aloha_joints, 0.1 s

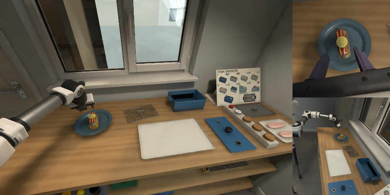R joints -87 103 89 95 95 64 -38, 760 378 180, 48 22 -85, 43 -90 0, 58. Torso joints 635. Base. Camera 258 4 605, 83 4 -56, 5 -100 0
[-1.519, 1.806, 1.546, 1.661, 1.657, 1.119, -0.660, 0.52, 0.635, 0.000, 0.000, 0.000]

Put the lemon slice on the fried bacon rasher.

done
